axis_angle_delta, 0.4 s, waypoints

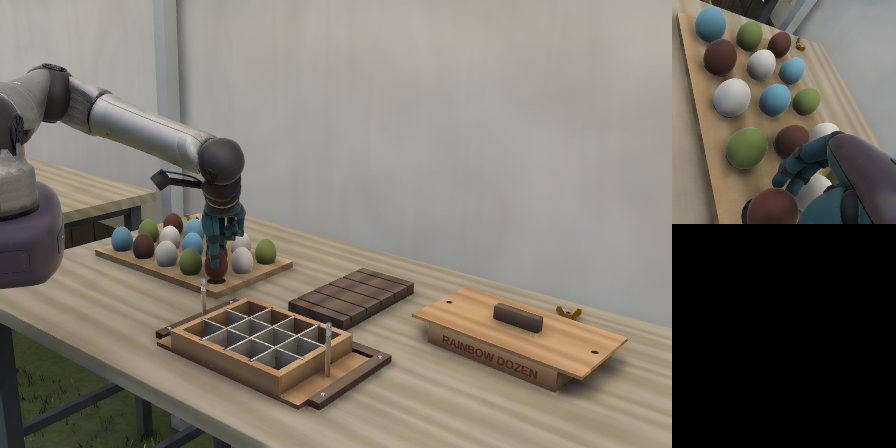R 420 224 64, 0 0 -100, 24 97 0, 38, tips 15 20 124, 24 72 125, 6 73 125, -10 40 60, -21 39 54. Base. Camera 153 -1003 515, 37 88 -29, 93 -37 3

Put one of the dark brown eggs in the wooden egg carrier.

position: 0.3 -10.4 3.1; rotation: 0.35 0.93 -0.09 1.3; gripper: 2.3; thumb: 0.1 1.0 -0.2; index: 0.0 -0.5 -0.1; middle: 0.0 -0.6 -0.2; ring: 0.0 0.1 -0.2; little: 0.0 0.1 -0.2
